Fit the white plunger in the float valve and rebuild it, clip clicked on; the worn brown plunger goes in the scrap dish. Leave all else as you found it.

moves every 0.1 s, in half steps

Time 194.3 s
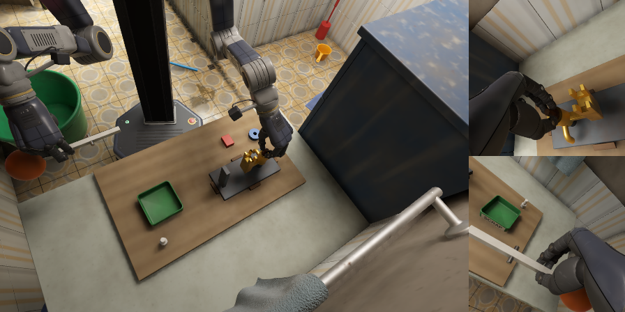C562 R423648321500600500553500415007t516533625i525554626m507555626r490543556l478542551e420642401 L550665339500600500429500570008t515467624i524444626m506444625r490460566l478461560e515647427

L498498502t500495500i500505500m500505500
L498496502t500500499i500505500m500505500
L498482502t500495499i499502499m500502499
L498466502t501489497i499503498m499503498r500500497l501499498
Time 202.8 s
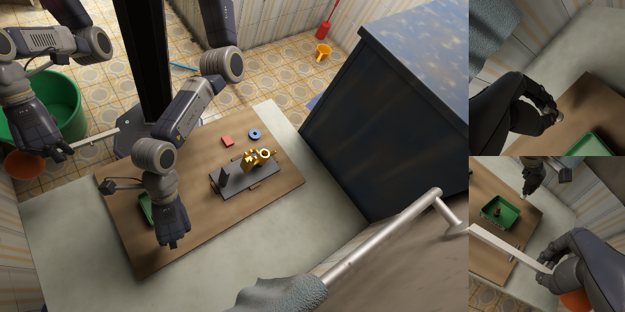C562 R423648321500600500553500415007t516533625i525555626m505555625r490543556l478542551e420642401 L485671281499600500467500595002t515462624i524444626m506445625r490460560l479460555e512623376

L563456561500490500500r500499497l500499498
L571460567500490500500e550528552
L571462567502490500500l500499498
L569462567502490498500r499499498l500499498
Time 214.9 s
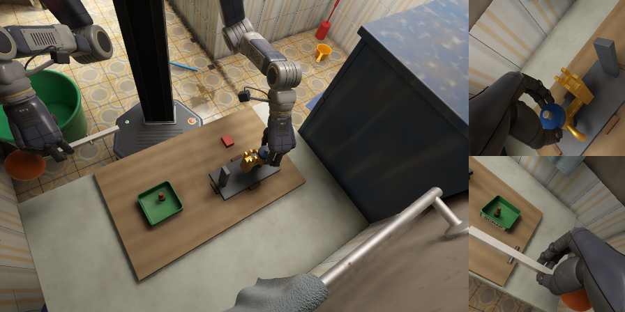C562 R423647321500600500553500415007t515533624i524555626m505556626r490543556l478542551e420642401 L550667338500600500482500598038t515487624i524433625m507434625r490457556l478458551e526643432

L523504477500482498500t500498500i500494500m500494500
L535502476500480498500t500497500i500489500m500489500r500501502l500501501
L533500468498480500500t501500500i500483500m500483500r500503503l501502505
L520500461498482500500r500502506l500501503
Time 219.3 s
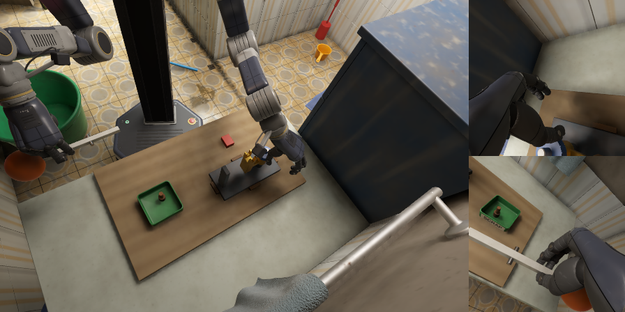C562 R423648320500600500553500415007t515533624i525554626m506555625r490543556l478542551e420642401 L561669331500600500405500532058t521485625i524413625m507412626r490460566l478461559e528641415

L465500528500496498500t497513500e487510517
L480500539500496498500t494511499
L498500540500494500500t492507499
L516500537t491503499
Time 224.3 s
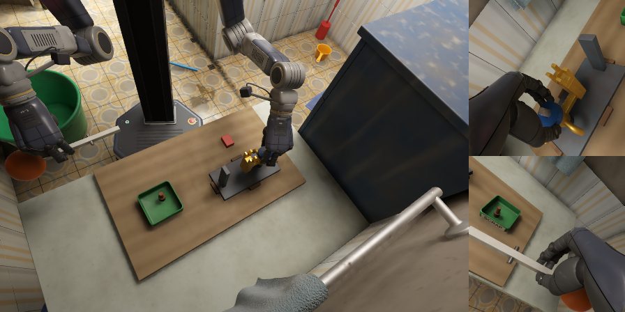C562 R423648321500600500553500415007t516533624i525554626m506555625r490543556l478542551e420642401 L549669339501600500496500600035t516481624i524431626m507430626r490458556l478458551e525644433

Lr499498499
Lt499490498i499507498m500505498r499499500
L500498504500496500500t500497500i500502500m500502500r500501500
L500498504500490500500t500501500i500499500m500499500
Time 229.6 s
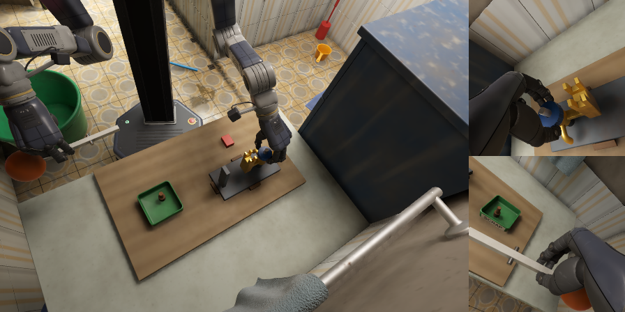C562 R423648321500600500553500415007t515533625i525554626m506555625r490543556l478542551e420642401 L550668339501600500434501575038t515483625i524430626m506430626r490460566l478461560e517647430

Lt501484497i500504499m500503498r500500497l501500497
L498498502500502500500t501484497i499505499m500505498
L498498500500512500500t501486497r500500497l501499497
L498498500500528500500i499506498r500500497l501499497
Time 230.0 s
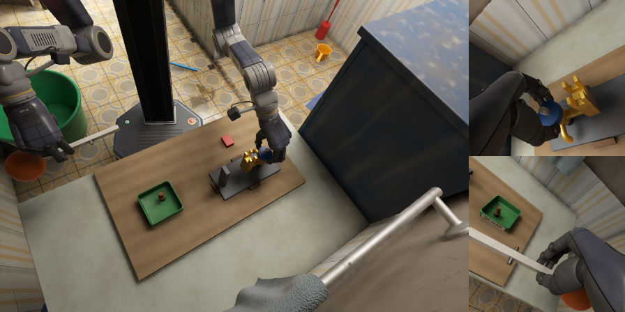C562 R423648321500600500553500415007t515533625i525554626m506555625r490543556l478542551e420642401 L550669339500600500436500577035t515480624i523429625m506429625r490460563l479461557e517647431

L498500502500560500500
L498500502500590502500t499487498i500506499r500500497l500500498
L498498500500602502500t496488498l500500498e571476511
L498498502498598500500t493488498r500499497l500500498
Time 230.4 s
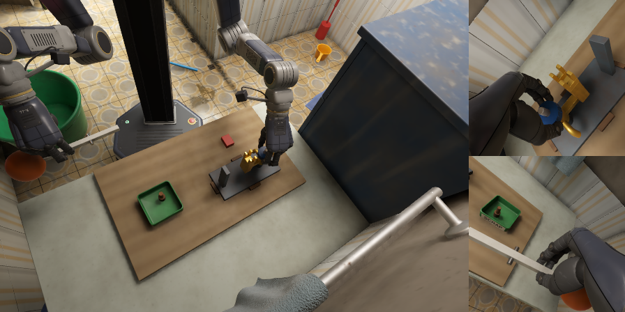C562 R423648321500600500553500415007t515533625i525554626m506555625r490543556l478542551e420642401 L549669339500600500481499598034t521479624i524430625m506430625r490460560l479460554e524644433

L504498504498562500500
L508496502t489489497i500503499m500506498r500499498l500499498
L506498502500504498500
L504498502t489488497m501506498r500499499
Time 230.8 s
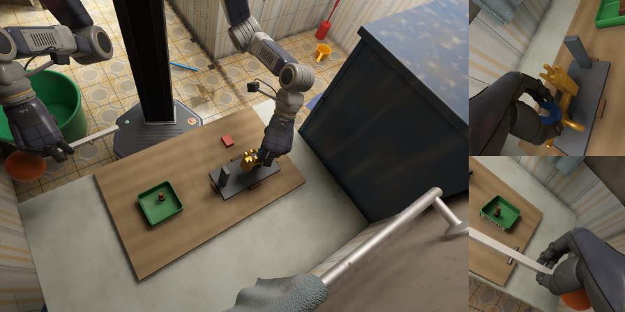C562 R423648321500600500553500415007t515533625i525554626m506555625r490543556l478542551e420642401 L549669339500600500518500598034t520479624i524431625m506429625r490459557l479459551e531641433

hold
Lt492491498i499503500m500505499l500499500
L504498500500496500500t498497500i500501500m500502500l500499500
L504498500500490500500t501501500i500499500m499499500r500501500l500501500
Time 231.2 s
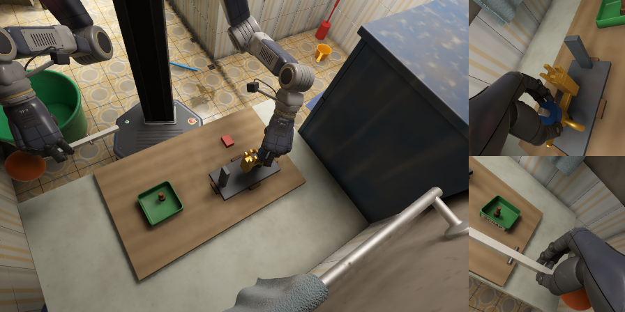C562 R423648321500600500553500415007t515533625i525554626m506555625r490543556l478542551e420642401 L549668339500600500516500599035t520480625i524431625m506429625r490458557l478458551e531641433

L504498502500480498500t500502500i500498500m500498500l500501500
L502498502500464498500t500503500i500497500m500496500
Rt504519494 L500500502500436500500t499503500i500497500m500496500
L498500502500420500500
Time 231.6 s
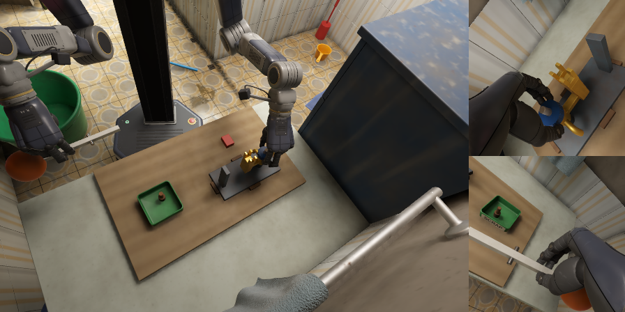C562 R423648321500600500553500415007t516533625i525554626m506555625r490543556l478542551e420642401 L550669339500600500479500598043t520483625i524427625m506425625r491459557l478459551e523644433

L496496502500446500500t498500500i500497500r500501502l501500501
L496496502500480498500t497500500m500499500r499499505l501501503
Lt497500500i499498500r500500506l501501506
L498500500500500500500t497500500r500500503l500501505
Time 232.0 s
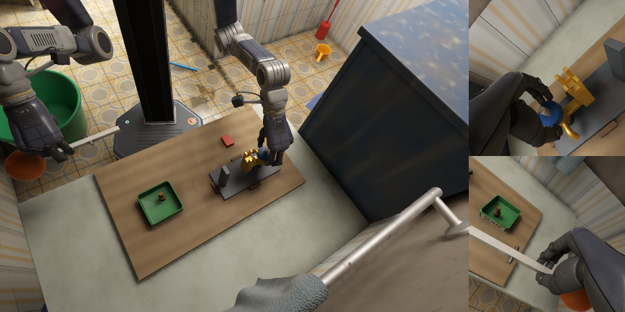C562 R423648321500600500553500415007t516533625i525554626m506555625r490543556l478542551e420642401 L550668339500600500463500593045t517484625i524424625m506424625r490459561l479460554e518646432

Lr500500502
Lt499495500i500504500m501504500r500500504l500500503
L498498502t499494500i500505500m501505500
Lt499498500i500505500m500505500
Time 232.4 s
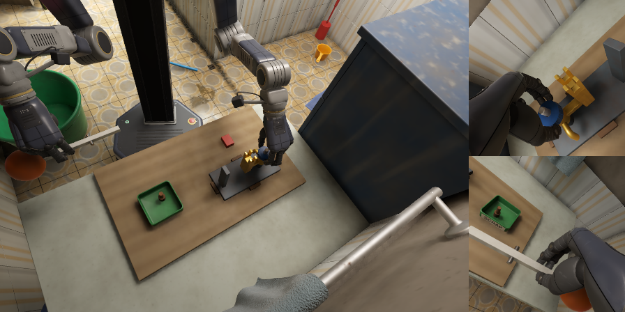C562 R423648321500600500553500415007t516533625i525554626m506555625r490543556l478542551e420642401 L550669339500600500464500593040t515482625i524427625m507427625r490459565l479461559e519646432

Lt500500499i500505500m500505500
Li500502500m500502500
Lt501481496i499507498m500507497r500500499l500500499
Lt503463489i498515496m499514494r500500497l500500497
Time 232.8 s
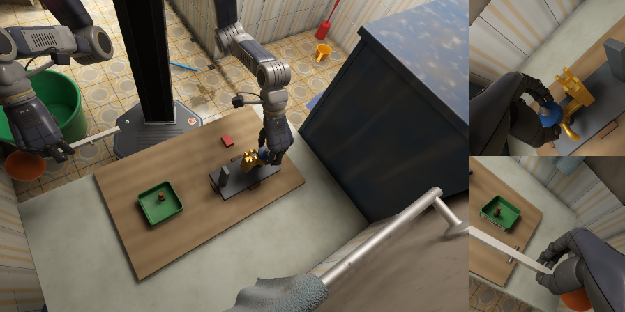C562 R423648321500600500553500415007t516533625i525554626m506555625r490543556l478542551e420642401 L550669339500600500464500593037t515482624i524430625m507430625r490459566l479461559e519646432

Lt505452481i498521493m499520491l501500497
Lt504454481r500500497
L500498502500510500500i497522492m499521491r500500497l501499498e512496503
L500498502500520500500t504455480m499522491l500500498e520494505
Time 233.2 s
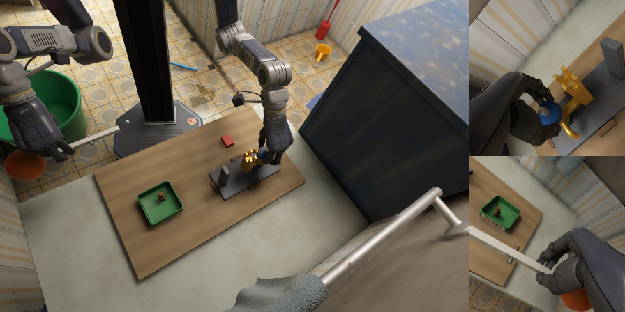C562 R423648321500600500553500415007t516533625i525554626m506555625r490543556l478542551e420642401 L549669339500600500466500594033t516478624i524431625m506430625r490459562l479460556e519646433

L500498502500530500500r500500497l500500498
L500498502500538500500l500500498
L500498500498538500500t500456480i498523492r499500497l500499498
L498498500498534500500
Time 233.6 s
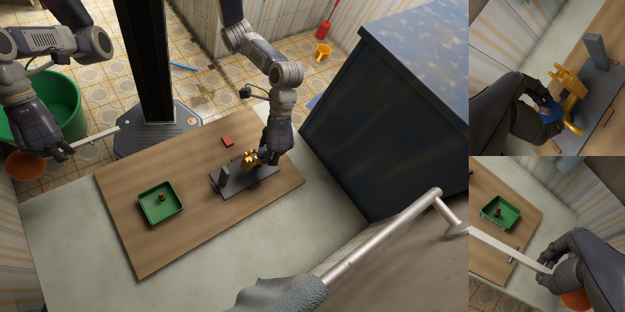C562 R423648321500600500553500415007t516533625i525554626m506555625r490543556l478542551e420642401 L550669339500600500494500600032t523478624i523430625m504432624r490460558l479460553e525644433

L498496502500522500500t494456481m501519492r500499498l500499498
hold
hold
Lt493456480r500499499l500499499
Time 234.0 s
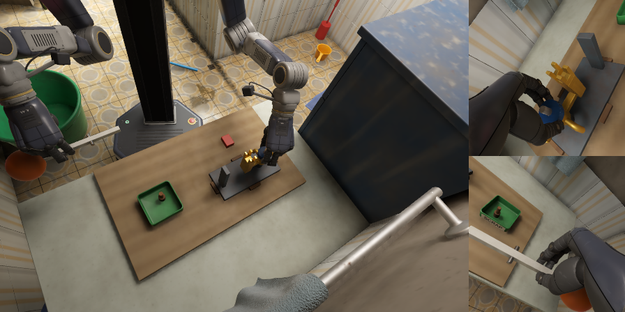C562 R423648321500600500553500415007t516533625i525554626m506555625r490543556l478542551e420642401 L550669339500600500500500600032t522478624i523430625m505432625r490459557l478459551e527643433

L496498500t497466488i498518495m501514494
L496498500498498500500t497488498i500506499m500505499l500500501
L496498500500492500500t500501500i500499500m500499500r500501501l500501501
L496498500500482500500t500502500i500498500m500498500
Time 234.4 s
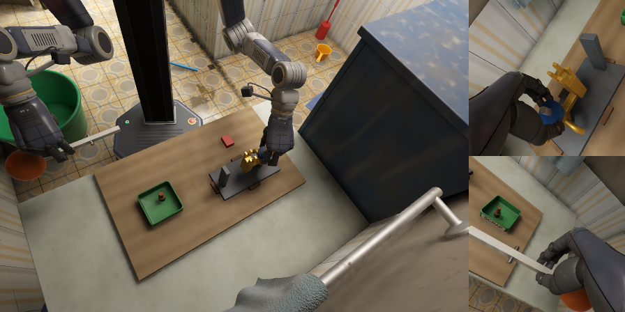C562 R423648321500600500553500415007t516533625i525554626m506555625r490543556l478542551e420642401 L550668339500600500494500600036t523481625i523428625m504431625r490459557l478459552e526644433

L496498502500468500500t500502500i500497500m500497500
L496498502500452500500t501502500i500496500m500496500
L498498502500444498500t497505500i500495500m501493500r500500502l501501502
L500498502500462498500t495503500i500498500m501495500r500501506l501502503
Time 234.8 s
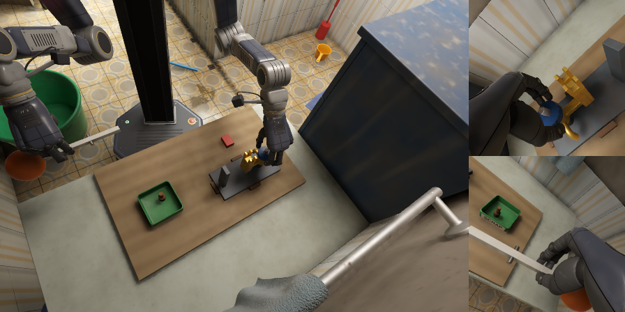C562 R423648321500600500553500415007t516533625i525554626m506555625r490543556l478542551e420642401 L549668339500600500461500592045t521484625i523424625m505424625r490459559l478460553e519646432

L500498502500486500500t494501500i500499500m501497500l501501505
Lt496499500m501500500
Lt497499500r500500502l500500503
Lr500500502
Lt499499500l500500502
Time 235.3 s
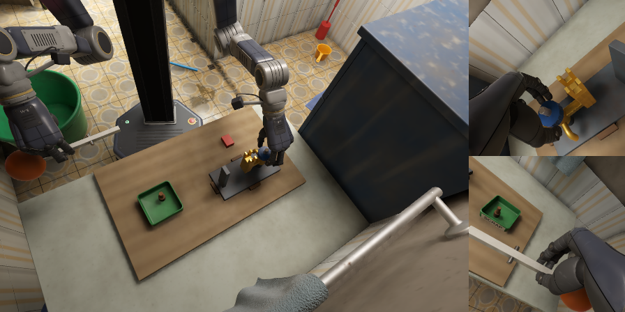C562 R423648321500600500553500415007t516533625i525554626m506555625r490543556l478542551e420642401 L550668339500600500458500591046t516484625i523423625m506423625r491460564l479461558e518646432

Lt500494500i500505500m500505500r499500502
hold
Rt502519493m500493497 Lt500495500i500505500m500505500
Lt500501500i500505500m500505500
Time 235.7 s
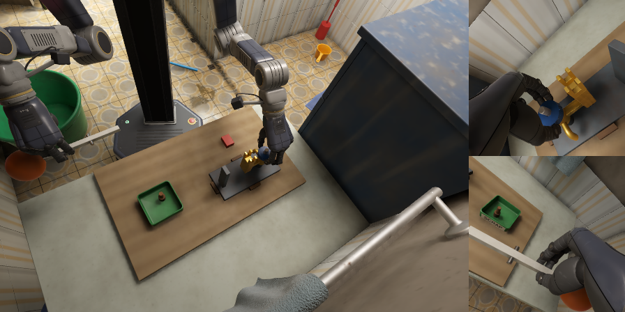C562 R423648321500600500553500415007t515533624i525554626m507556625r490543556l478542551e420642401 L550668339500600500458500591038t515481625i523428625m506428625r490460566l479461559e518646432

Li501500500m500502500
Lt501481496i499507499m500507498r500499499l500500499
Lt503463488i498515496m500514494r500500497l500500497
Lt505452479i497523492m499521491l501500497
L498498500500504498500r500500497e508496504
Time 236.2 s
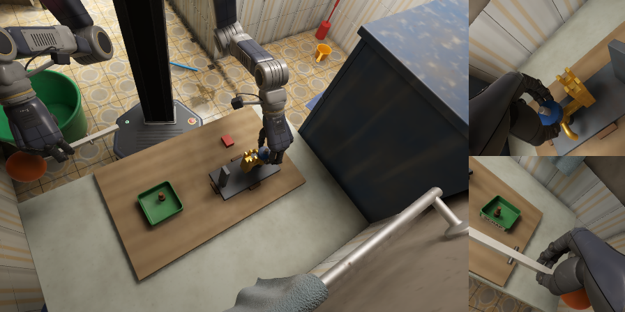C562 R423648321500600500553500415007t515533624i525554626m507556626r490543556l478542551e420642401 L550669339500600500458500591034t516479624i524430625m506430625r490460564l478461557e518646432

L498498500500514498500t505454479i497524491m499522490r500500497l501499498e514494505
L500498500500526500500i497524492l501499498
L500498500500536500500t504454479m500522491r500500497l500500498
L498498500498538500500t502454479m501521491l500500498
